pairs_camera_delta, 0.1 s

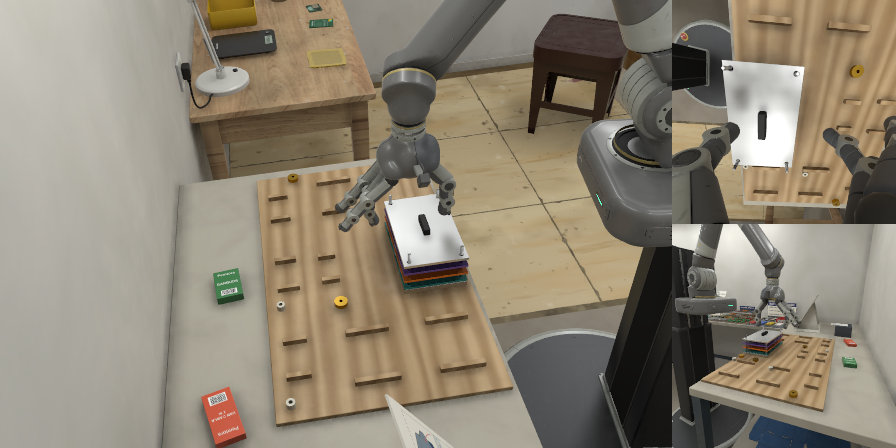R 135 -25 1285, 6 76 65, -99 15 -8, 114, tips 0 -73 176, 30 124 157, 0 65 178, -30 121 160. Base. Camera 966, -7 -76 -65

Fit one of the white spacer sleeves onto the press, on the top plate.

position x=-26 y=+9 z=-6 rotation rx=-0.1 ry=-0.8 rz=-0.6 grip=-17 thumb thumb_x=+0 thumb_y=+7 thumb_z=+0 index index_x=+0 index_y=+0 index_z=+1 middle middle_x=+0 middle_y=-12 middle_z=+0 ring ring_x=+0 ring_y=+3 ring_z=-3 | base forward=+0 left=+0 turn_left=+0.0
